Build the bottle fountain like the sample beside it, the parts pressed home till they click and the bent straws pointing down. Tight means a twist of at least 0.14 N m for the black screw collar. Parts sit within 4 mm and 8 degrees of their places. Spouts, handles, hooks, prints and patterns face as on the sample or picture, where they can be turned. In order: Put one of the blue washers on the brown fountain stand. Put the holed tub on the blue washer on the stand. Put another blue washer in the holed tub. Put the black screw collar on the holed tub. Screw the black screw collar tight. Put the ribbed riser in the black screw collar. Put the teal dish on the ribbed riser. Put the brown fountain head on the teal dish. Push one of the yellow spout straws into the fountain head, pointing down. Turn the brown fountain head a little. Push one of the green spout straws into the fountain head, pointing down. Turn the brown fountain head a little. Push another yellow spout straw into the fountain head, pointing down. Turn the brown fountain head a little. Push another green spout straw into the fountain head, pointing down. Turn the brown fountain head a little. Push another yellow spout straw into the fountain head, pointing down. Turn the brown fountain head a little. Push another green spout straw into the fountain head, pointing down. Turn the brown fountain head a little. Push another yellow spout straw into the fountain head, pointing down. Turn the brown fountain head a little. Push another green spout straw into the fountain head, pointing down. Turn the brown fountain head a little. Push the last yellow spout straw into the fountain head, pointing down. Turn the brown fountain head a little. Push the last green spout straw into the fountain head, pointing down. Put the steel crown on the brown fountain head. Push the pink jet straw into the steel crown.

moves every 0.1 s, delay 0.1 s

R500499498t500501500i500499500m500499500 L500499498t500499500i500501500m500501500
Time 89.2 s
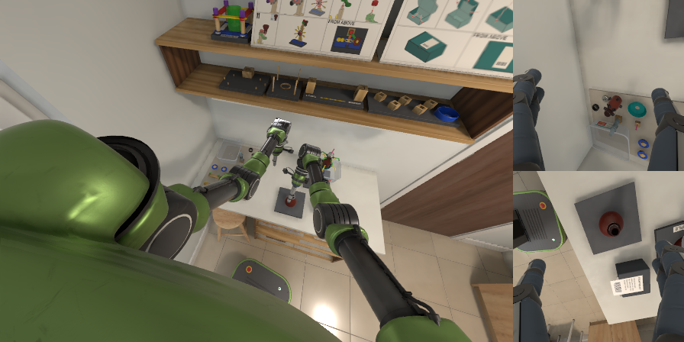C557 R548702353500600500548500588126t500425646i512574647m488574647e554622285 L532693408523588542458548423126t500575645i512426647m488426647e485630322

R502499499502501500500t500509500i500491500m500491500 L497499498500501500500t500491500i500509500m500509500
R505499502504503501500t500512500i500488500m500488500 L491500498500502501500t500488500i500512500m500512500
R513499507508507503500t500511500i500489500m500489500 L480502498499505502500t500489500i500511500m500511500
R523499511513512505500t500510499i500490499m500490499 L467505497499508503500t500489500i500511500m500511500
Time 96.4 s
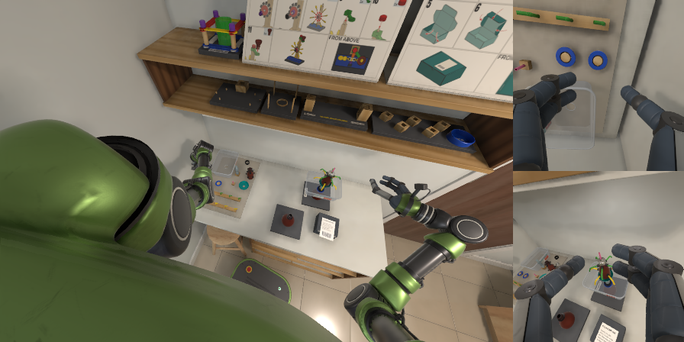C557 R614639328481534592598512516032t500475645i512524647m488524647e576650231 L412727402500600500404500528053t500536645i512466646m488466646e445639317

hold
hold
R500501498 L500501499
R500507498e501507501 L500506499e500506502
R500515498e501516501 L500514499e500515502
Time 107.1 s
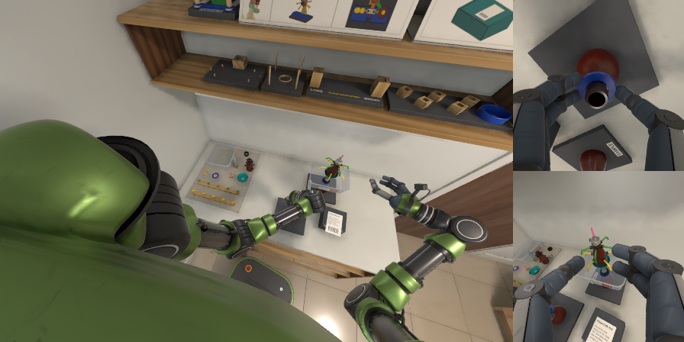C557 R614640328481534592598512516032t500475645i512524647m488524647e576650231 L545717330499600498440501580038t500528645i512473647m488473647e480651279

Lt500501500i500499500m500499500
Lt500502500i500498500m500498500
Lt500503500i500496500m500496500
Lt500504500i500496500m500496500
Lt500503500
Li500498500m500498500
hold
L499496500
L499492500t500501500
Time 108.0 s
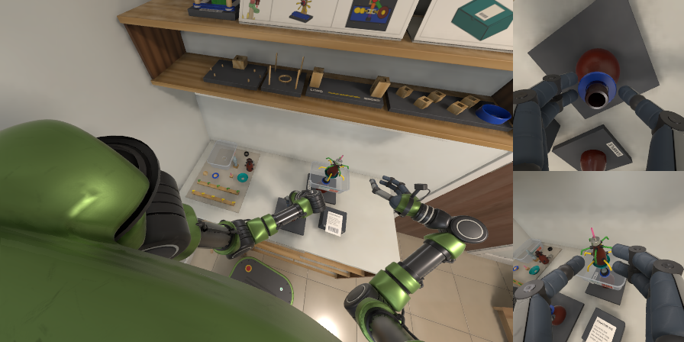C557 R614640328481534592598512516032t500475645i512524647m488524647e576650232 L545717330499600498440501580049t500533645i512467647m488468647e480651279

L499483500
L498475500501498499500
L495466503504494497500
L492460508507489494500t500505501i500495500m500495500
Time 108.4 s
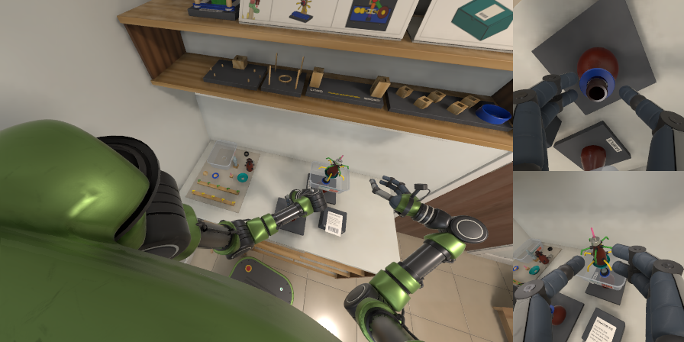C557 R614640328481534592598512516032t500475645i512524647m488524647e576650231 L546712331499600498440501580049t500534645i512467647m488467647e479651279

L486457516512483491500t500513501i500487500m500487500
L481457523515479489500t500521500i500479500m500479500
L475459530518476487500t500525500i500474500m500474500
L471461534519474486500t500527500i500473500m500473500
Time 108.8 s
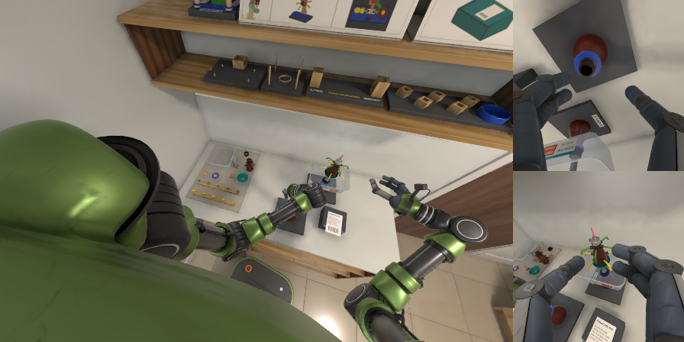C557 R614640328481534592598512516032t500475645i512524647m488524647e576650232 L542699335507599510428498569071t500545646i512457647m488457647e475652277

L468462536520473485500i500482500m500482500
L466463537520473485500t500514499i500486499m500486499
L465463537520474484500t500506499
L466462537520474484500
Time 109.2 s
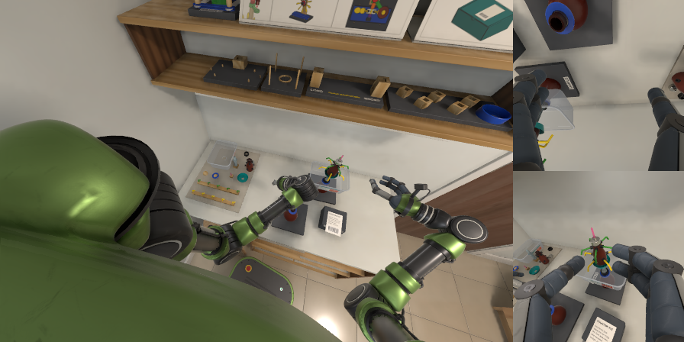C557 R614640328481534592598512516032t500475645i512524647m488524647e576650232 L533687347517593534411500545125t500572646i512430647m488430647e468654275

L466461537520474484500
L467460538520474484500
L467461539520474483500
L468461539520474483500
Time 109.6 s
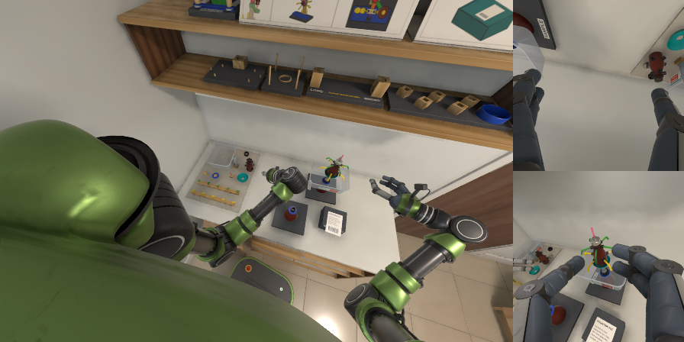C557 R614640328481534592598512516032t500475645i512524647m488524647e576650232 L523674360519579558402510518126t500575645i512426646m488426646e464654274

L468463538520474483500
L470466536520475484500
L473473530519476485500
L478480524517479486500
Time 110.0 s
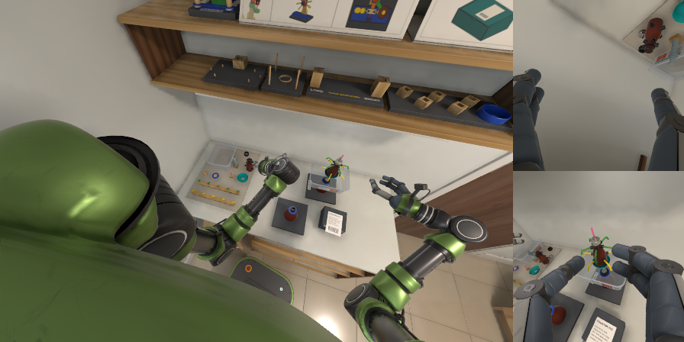C557 R614640328481534592598512516032t500475645i512524647m488524647e576650231 L513662373512561579404528494126t500575645i512426646m488426646e464654275

L485488516513484489500
L490494509509489492500
L495498504
L497499501502497498500
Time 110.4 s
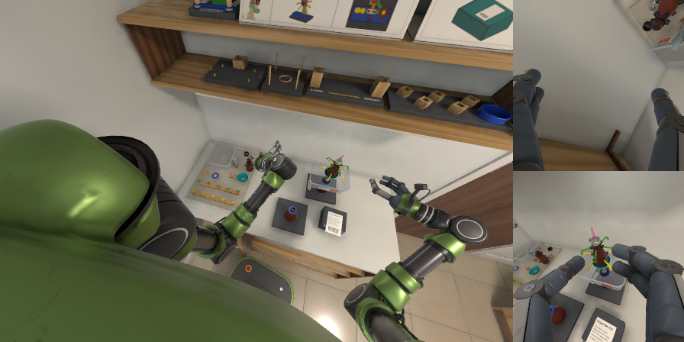C557 R614640328481534592598512516032t500475645i512524647m488524647e576650231 L507656380503546589412542481126t500575645i512426646m488426646e464654277

L499500500
hold
hold
hold
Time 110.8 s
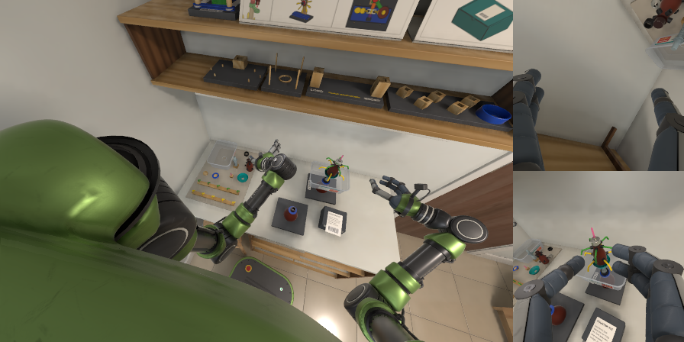C557 R614640328481534592598512516032t500475645i512524647m488524647e576650231 L506656381501544590413544479126t500575645i512426646m488426646e464654277

L499499499
hold
hold
L499499499
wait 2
R499500499 L499500499
R499503499e501504501 L499504499e501505501
R499508499e501510501 L499509499e501510501
R499514499e501516501 L499515499e501516501
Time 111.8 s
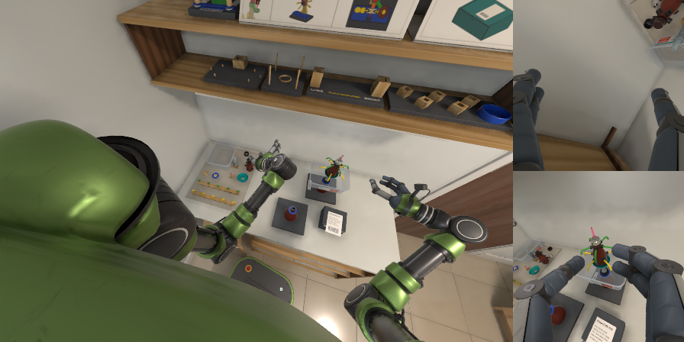C557 R614640328481534592598512516032t500475645i512524647m488524647e576650231 L506656381501544590413544479126t500575645i512426646m488426646e465654277

R499520500e501521501 L499520499e501521501
R499526500e500525500 L499525499e500525500
R499531500e499527500 L499531499e499527499
R499531499e499528500 L499532499e499527499
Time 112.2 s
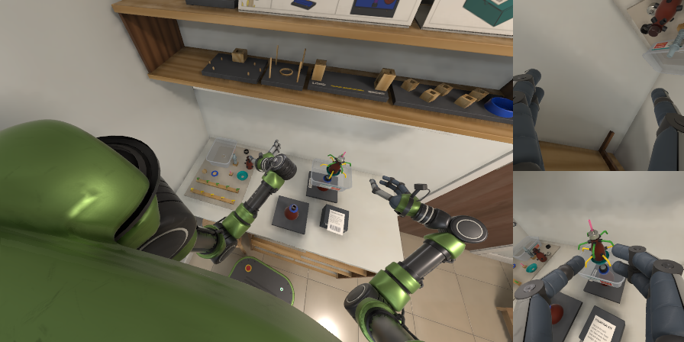C557 R614640328481534592598512516032t500475645i512524647m488524647e576649231 L506656381501545590413544479126t500575645i512426646m488426646e464653277

R499530499e499528500 L499531499e500527500
R499528499e500528500 L499529499e500528500
R499528499e500528500 L499528499e501528501
R499528499e500528500 L499528500e501528501
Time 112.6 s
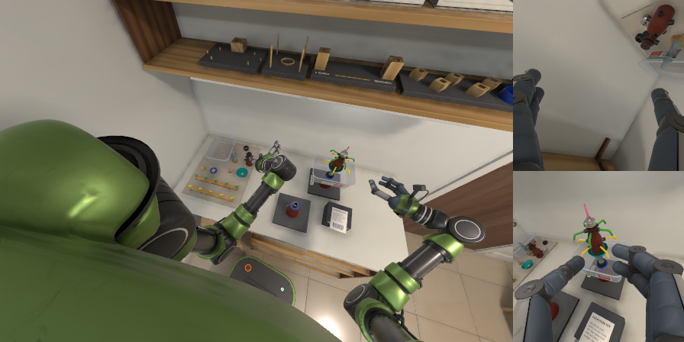C557 R614641328481534592598512516032t500475645i512524647m488524647e575649231 L507658381501544590413544479126t500575645i512426646m488426646e464653276

R499526499e501528501 L499526500e501528501
R499527499e501528501 L499527500e501528501
R499527499e500528501 L499527499e501528501
R499527500e500528501 L499527499e501528501
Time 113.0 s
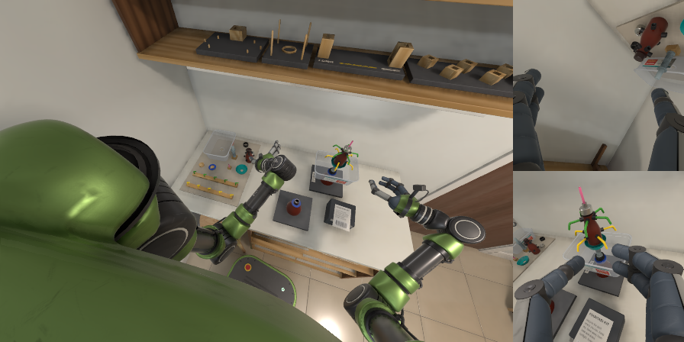C557 R614641328481534592598512516032t500475645i512524647m488524647e575649231 L506658381501544590413544479126t500575645i512426646m488426646e464653276

R498528500e500528501 L499528499e500528500
R498526500e501528501 L499527499e501528501
R499527499e500528501 L499527499e501528501
R499527499e501528500 L499527499e501528501
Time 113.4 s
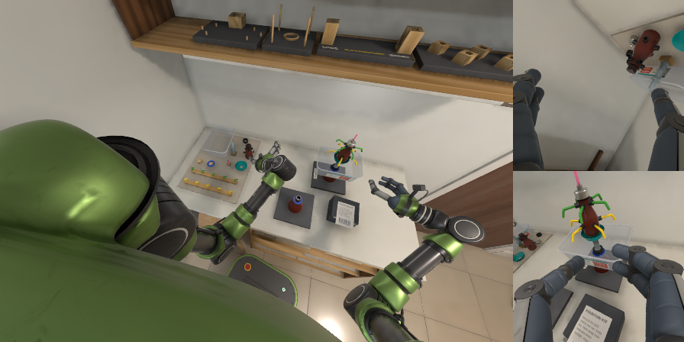C557 R614641328481534592598512516032t500475645i512524647m488524647e575649231 L506658381501544590413544479126t500575645i512426646m488426646e464653276

R499528499e501528500 L499528500e501528501
R499527499e501528501 L499527500e501528501
R499528499e500528500 L499528500e500528501
R499526499e501527501 L500527499e501528501
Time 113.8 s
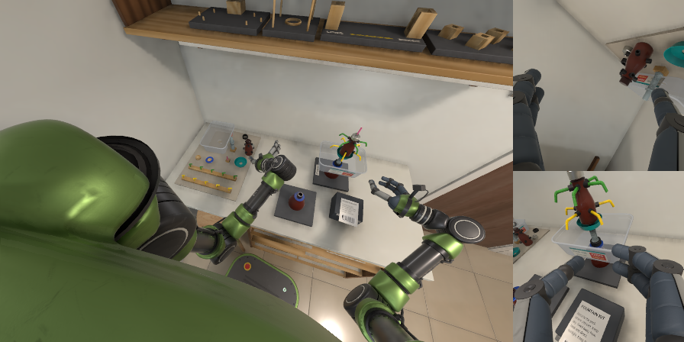C557 R614641328481534592598512516032t500475645i512524647m488524647e575649231 L506658381501544590413544479126t500575645i512426646m488426646e464653276

R499526499e501527501 L500527499e501528501
R499526500e501527501 L499527499e501528501
R499527500e501528501 L499527500e500528501
R499526500e501528501 L499526500e501528501
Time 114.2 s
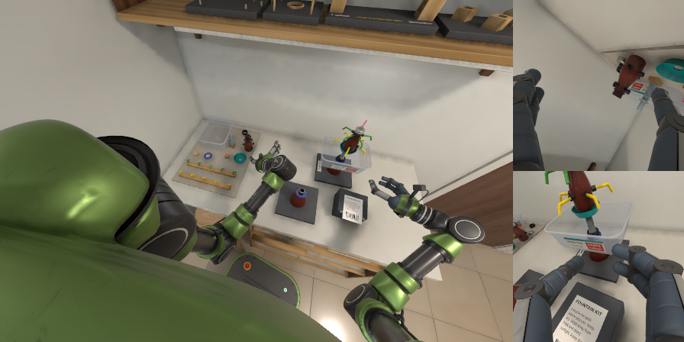C557 R614641328481534592598512516032t500475645i512524647m488524647e576649231 L507658381501544590413544479126t500575645i512426646m488426646e464653276

R499524499e501528501 L499523499e501528501
R499519499e502525502 L499519499e502525502
R499513499e502518501 L499513499e502519502
hold
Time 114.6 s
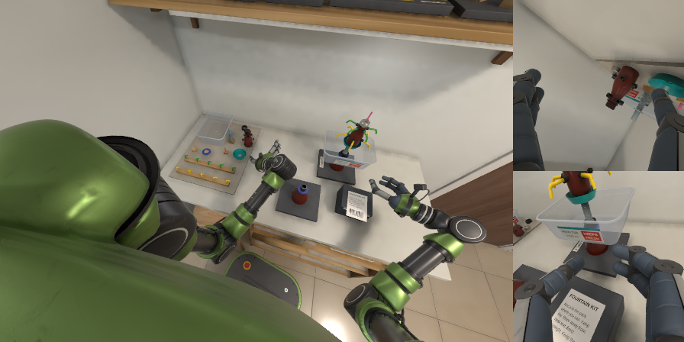C557 R614640328481534592598512516032t500475645i512524647m488524647e576649231 L506656381501545590413544479126t500575645i512426646m488426646e464653277

L499503500
hold
hold
L499500502501498497500
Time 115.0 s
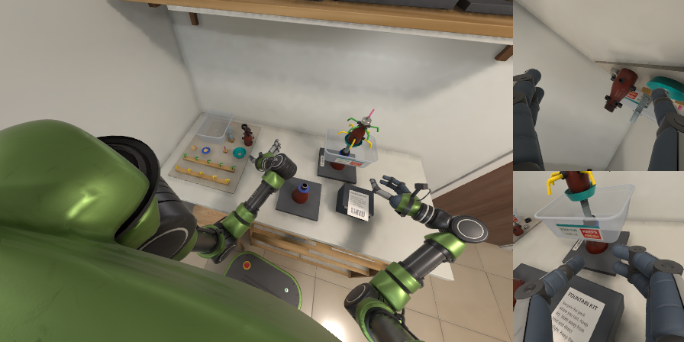C557 R614639328481534592598512516032t500475645i512524647m488524647e576650232 L506656381501544590413544479126t500575645i512426646m488426646e465654277

L499499506501496494500
L499497515502492489500
L498496523502488483500
L498495531503483478500
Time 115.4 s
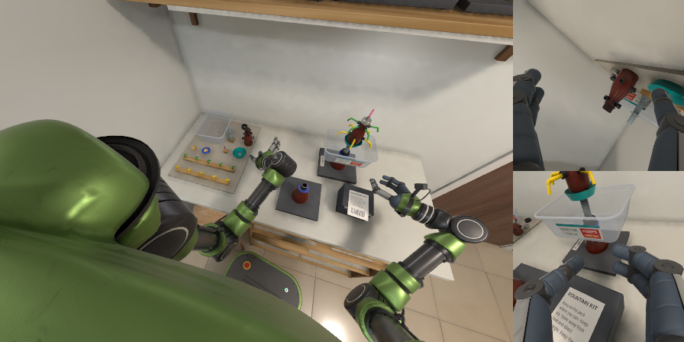C557 R614639328481534592598512516032t500475645i512524647m488524647e576650232 L506655384499543590418551475126t500575645i512426646m488426646e466654278

L498494536503480474500
L499493539502478472500
L499492541501477472500
L498492541500476472500
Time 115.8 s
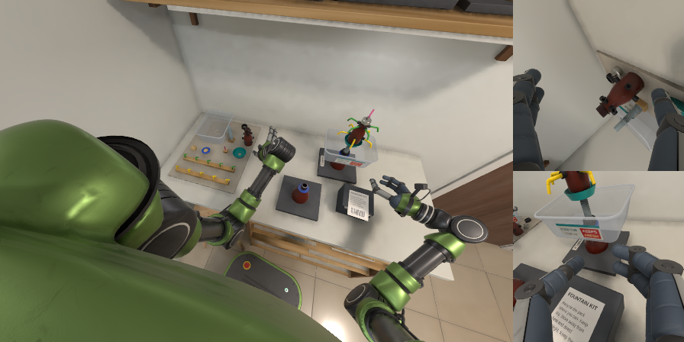C557 R614639328481534592598512516032t500475645i512524647m488524647e576650232 L506654395491542590443572461126t500575645i512426646m488426646e471651287

L497493542500475472500
L495493541499475473500
L492493541497474473500
L488493541496474474500
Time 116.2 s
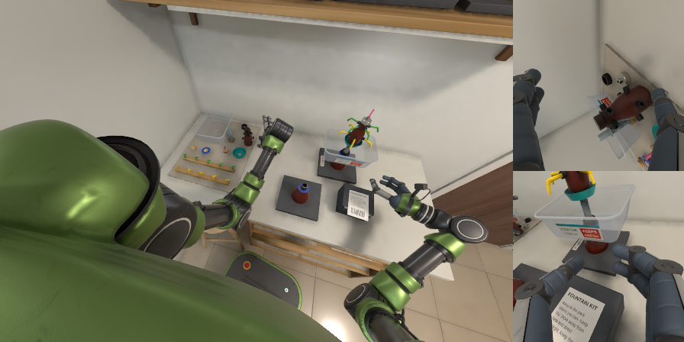C557 R614639328481534592598512516032t500475645i512524647m488524647e576650231 L505652409480546586480584450126t500575645i512426646m488426646e477646301

L484494540495473475500
L479495538494473476500
L474496536492473476500
L468496534491473477500
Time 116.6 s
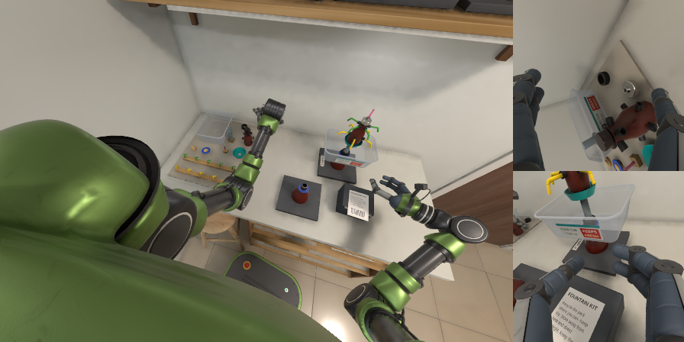C557 R614639328481534592598512516032t500475645i512524647m488524647e576650231 L500650422469558575520581445126t500575645i512426646m488426646e479638316

L463497532489472478500
L457498528488472479500
L451498525487472480500
R500500499 L445498520486472480500
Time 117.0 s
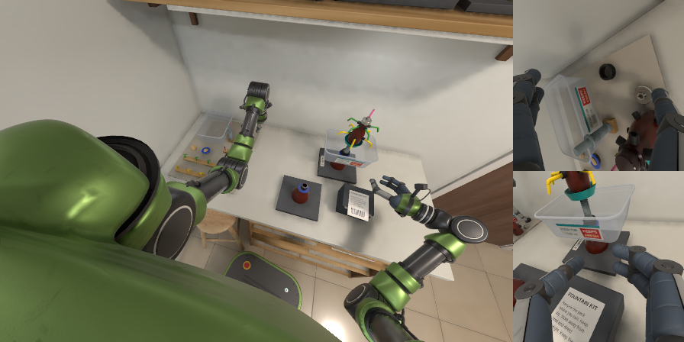C557 R614639328481534592598512516032t500475645i512524647m488524647e576650231 L488650432465575556556565448126t500575645i512426646m488426646e475627330

L440498516485473480500
L436499511484474480500
L432499506483475480500
L430499501482477480500
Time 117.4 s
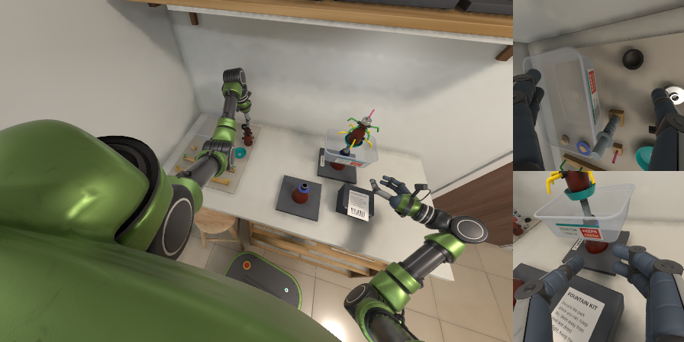C557 R614639328481534592598512516032t500475645i512524647m488524647e576650231 L469651437470590531582542460126t500575645i512426646m488426646e464617342

L431500496482480479500
L439502493483484479500
L449504491486489480500
L465504492491494484500
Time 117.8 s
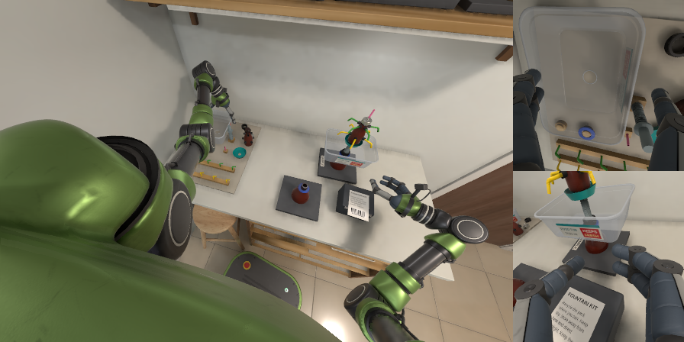C557 R614639328481534592598512516032t500475645i512524647m488524647e576650231 L448652436487599507596514474126t500575645i512426646m488426646e448604349

L479503493495498489500
L490501495
L496500496499500497500
hold
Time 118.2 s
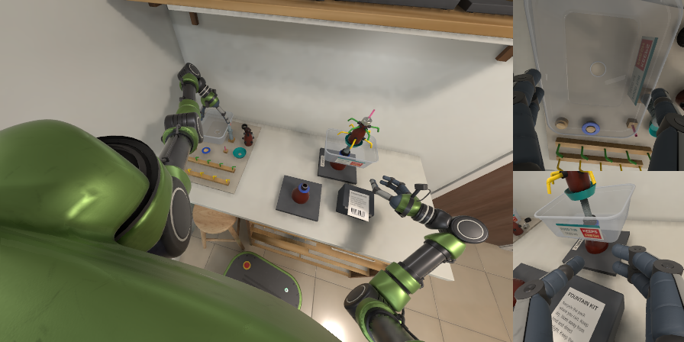C557 R614639328481534592598512516032t500475645i512524647m488524647e576650231 L441653434500600500597500477126t500575645i512426646m488426646e439596352

L500499498
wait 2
Lt500502500i500499500m500499500
Lt500509496i500491496m500491496
Lt500519489i500481490m500481490
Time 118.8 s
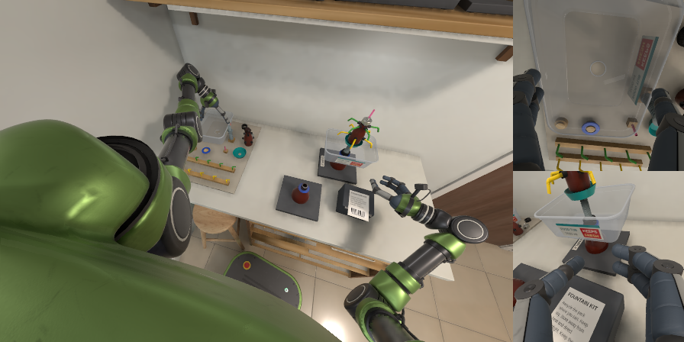C557 R614639328481534592598512516032t500475645i512524647m488524647e576650231 L441653434501600500597499477126t500576645i512425646m488425646e439596352

Lt500524484i500476485m500476485
Lt500520485i500480485m500480485
Li500488490m500488490
hold
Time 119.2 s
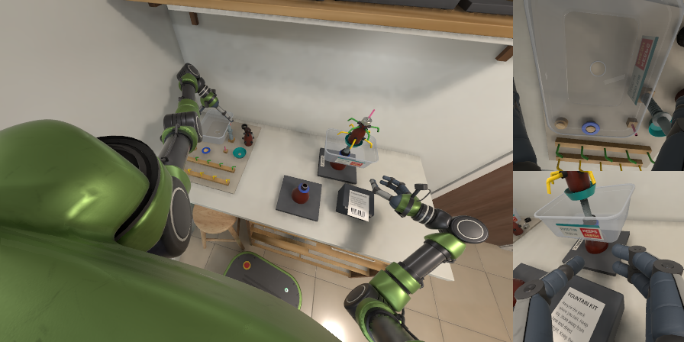C557 R614639328481534592598512516032t500475645i512524647m488524647e576650231 L441653434501600500597500477126t500600630i512401632m488402632e439596352

hold
hold
L501502498t500495504i500505504m500506504
L501506497
L501513497t500495503i500505503
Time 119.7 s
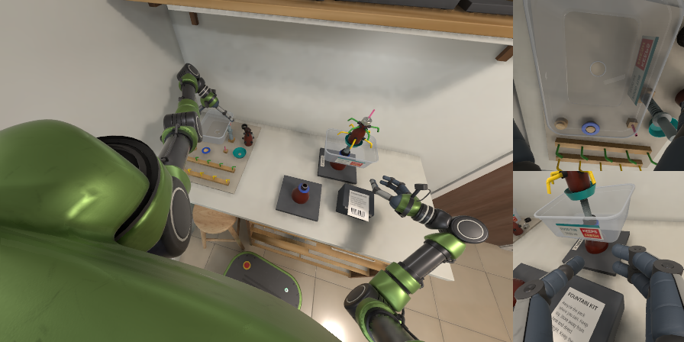C557 R614639328481534592598512516032t500475645i512524647m488524647e576650231 L441654434501600500597500477126t500601629i512400630m488401631e439596352

L501517497t500496502i500503501m500505502
L501515497t500496502i500503501
L501511498t500499500i500499499m500501500
Lt500495503i500504502m500503502
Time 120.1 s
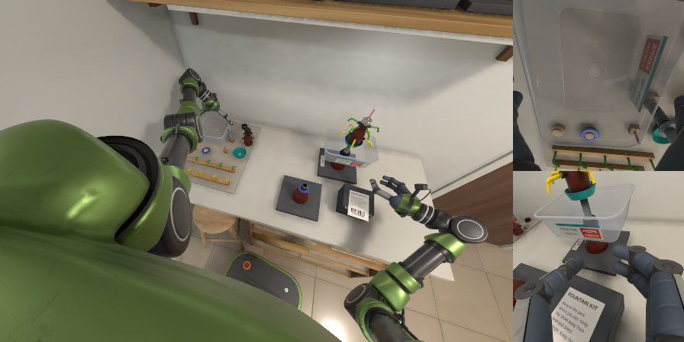C557 R614639328481534592598512516032t500475645i512524647m488524647e576650231 L441659433500600500597500477126t500595632i512405633m488408634e439596352

Lt500499501i500502501m500499500
hold
Lt500496503i500504502m500504503
Lt500495504i500505504
Lt500494504i500505504m500504502
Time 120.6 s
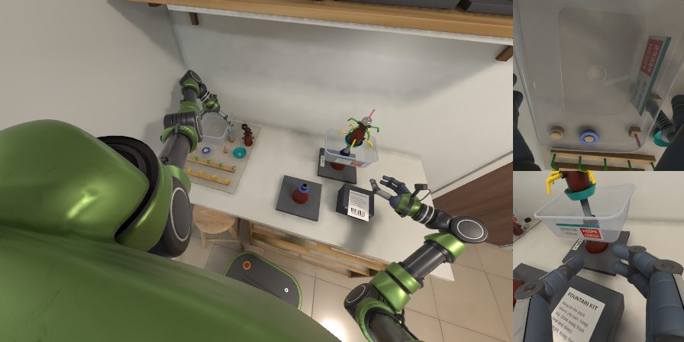C557 R614639328481534592598512516032t500475645i512524647m488524647e576650231 L441660433500600500597500477126t500593634i512407634m488408635e439595352

Lt500495504i500505504m500506504
Lt500495503i500506504
Lt500496503i500506504
Lt500495503i500506504m500504503
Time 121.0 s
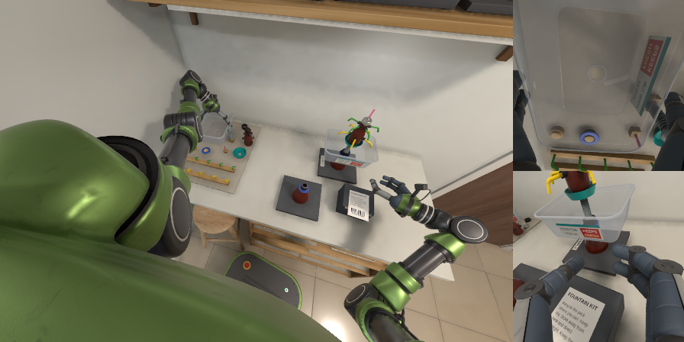C557 R614639328481534592598512516032t500475645i512524647m488524647e576650231 L441660433501600500597500477126t500586639i512413639m488414639e439595352

Li500501500m500504503
Lt500497501i500503501m500502501
Lt500493503i500506503m500505502
Lt500489504i500510504m500508503
Li500509504
Lt500490504i500509504m500508503
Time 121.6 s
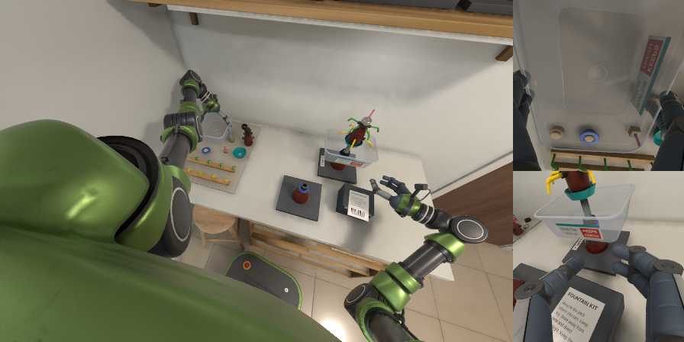C557 R614639328481534592598512516032t500475645i512524647m488524647e576650231 L441660433500600500597500477126t500581641i512418641m488418641e439595352

hold
Lt500492504
Lm500506503
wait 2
R500499499
R500495499e501495501 L500495498e501494501
R500487499e501487501 L500487498e501486501
R500477499e501479501 L500477498e501478501
R500469499e502473502 L500468498e501474500
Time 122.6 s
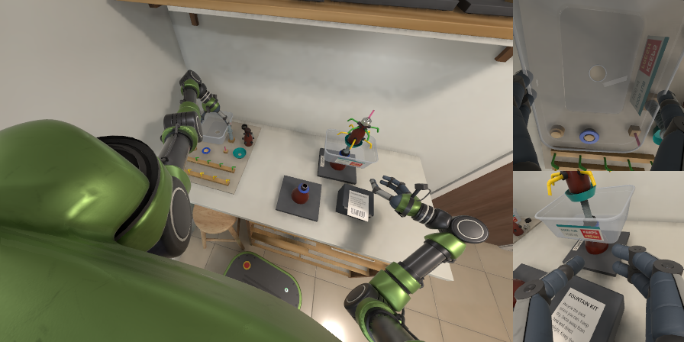C557 R614639328481534592598512516032t500475645i512524647m488524647e576650231 L441660433501600500597499477126t500581641i512419642m488419642e439596352

R500467498e502472502 L500465497e501472500
R500469498e502471502 L501467497e501471501
R500470499e501471501 L501468498e501469501
R500471499e501471501 L501470498e501468501
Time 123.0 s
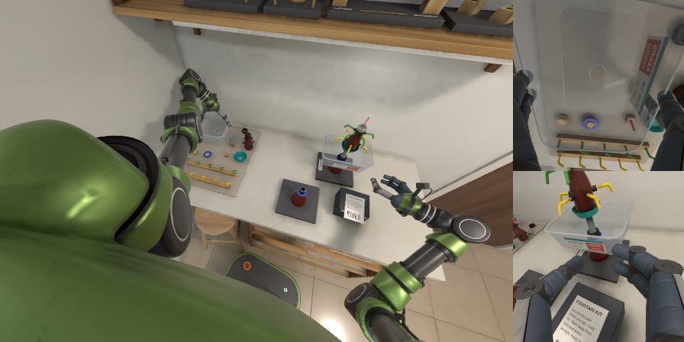C557 R614638328481534592598512516032t500475645i512524647m488524647e577650231 L441658433501600500597500477126t500581642i512419642m488419642e439596352

R500475499e500471500 L500474498e501467502
R500484499e499478500 L500482498e501473502
hold
hold
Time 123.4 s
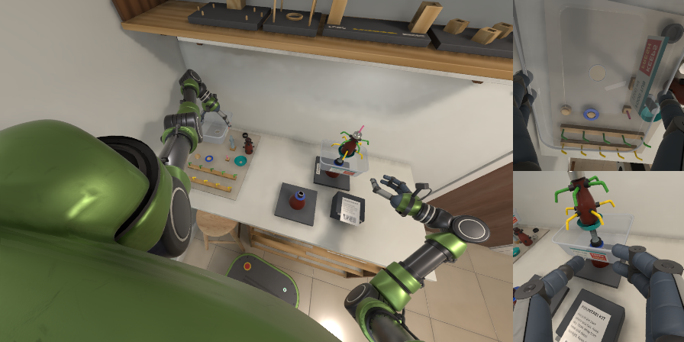C557 R614639328481534592598512516032t500475645i512524647m488524647e576650231 L441660433501600500597500477126t500581642i512419642m488419642e439596352

hold
hold
R501498498 L501493497499498500500
L502486496499496499500
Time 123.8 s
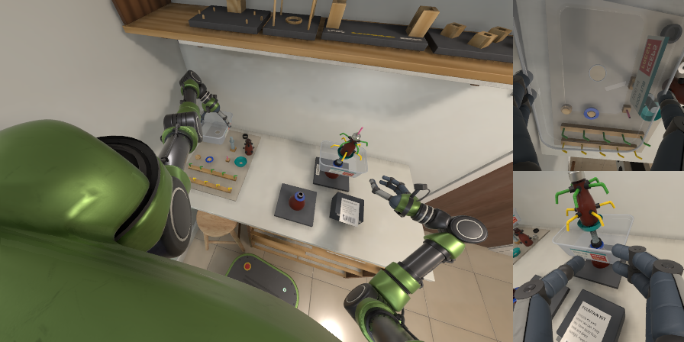C557 R614640328481534592598512516032t500475645i512524647m488524647e576650231 L441660433500600500597500477126t500581642i512419642m488419642e439596352

L508476493497491498500
L516468490496486497500
L530466485495483495500
L542467481495482494500
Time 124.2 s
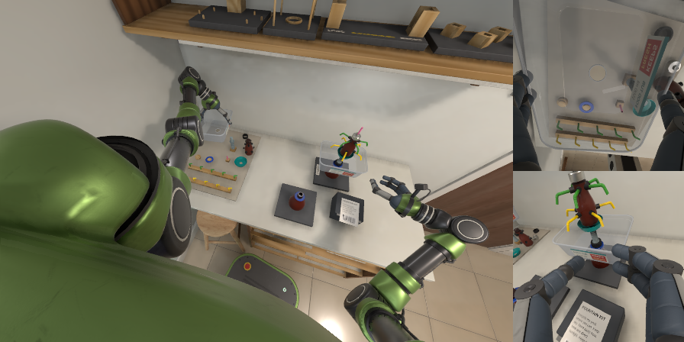C557 R614639328481534592598512516032t500475645i512524647m488524647e576650231 L443654432502600498599497485126t500581642i512419642m488419642e439600350

L553474475496484494500
L559480471497487494500
L561487465498490495500
L560491461498492496500
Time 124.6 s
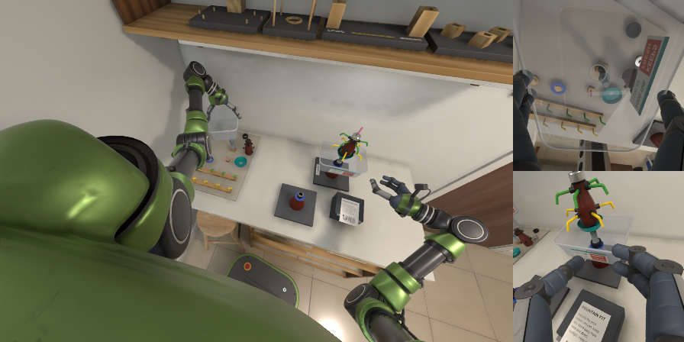C557 R614639328481534592598512516032t500475645i512524647m488524647e576650231 L458645425509599494600491504126t500581642i512419642m488419642e445612344

L558494457498495497500
L556496455499496497500
L554496452
L552497450
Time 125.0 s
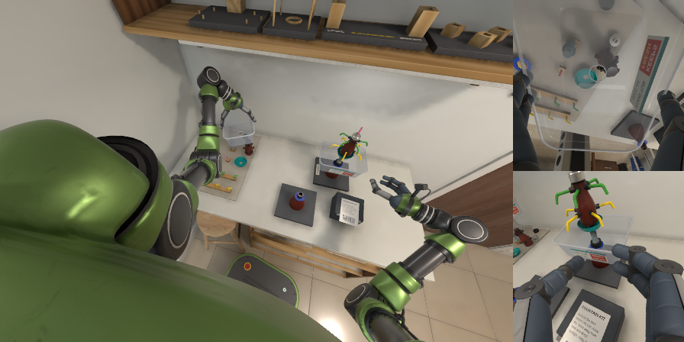C557 R614639328481534592598512516032t500475645i512524647m488524647e576650231 L477643413513599494599488512126t500581642i512419642m488419642e453625335

L550496448500501499500
L548497446500502500500
L547496445501504500500
L546496444501504500500
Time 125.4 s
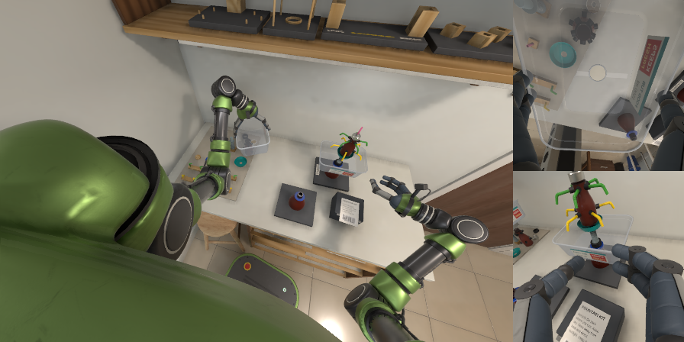C557 R614639328481534592598512516032t500475645i512524647m488524647e576650231 L494642397514599494598487512126t500581642i512419642m488419642e461635324

L545496444501505500500
L544497444501506500500
L544497444502507501500
L544498443502508501500
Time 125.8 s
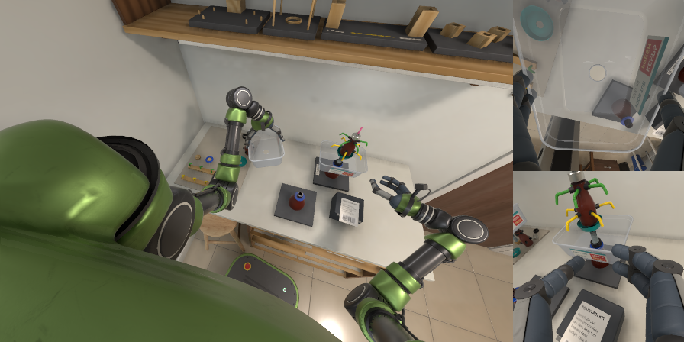C557 R614639328481534592598512516032t500475645i512524647m488524647e576650231 L509642379513599495599487507126t500581642i512419642m488419642e467641314

L543498442502508501500
L543500442502509501500
L542501442502510501500
L542504442502511501500
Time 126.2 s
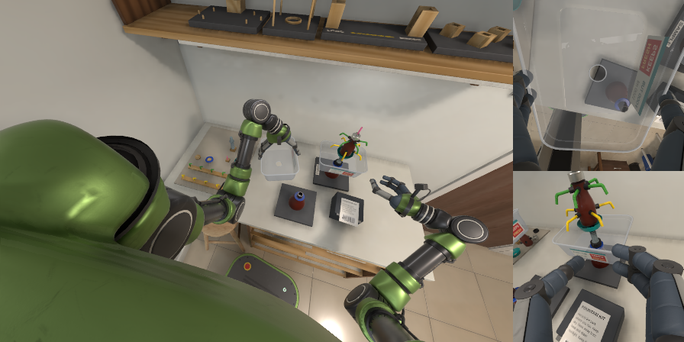C557 R614639328481534592598512516032t500475645i512524647m488524647e576650231 L523641361511599497599489497126t500581642i512419642m488419642e472645304

L541508443502512502500
L540512444503513503500
L536517449503513505500
L531519456503513506500
